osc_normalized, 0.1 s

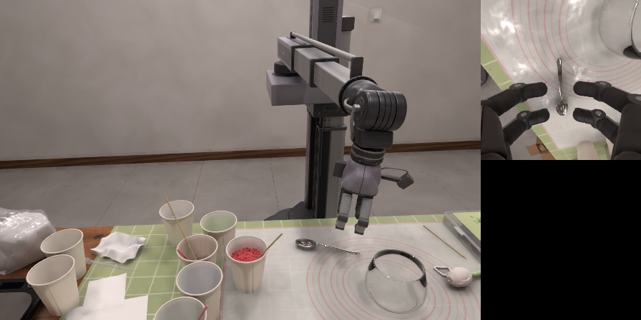R 47 989 78, 13 -3 -99, 31 95 1, 28, tips 18 -22 130, 18 22 130, -18 22 130, -18 -22 131. Camera 248 1573 501, 3 -91 -41, -100 -1 -5

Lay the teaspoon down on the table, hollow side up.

[0.000, 0.000, 0.000, 0.000, 0.000, 0.000, 0.56, 0.000, 0.000, 0.000, 0.000, 0.000, 0.000, 0.000, 0.000, 0.000, 0.000, 0.000, 0.000]
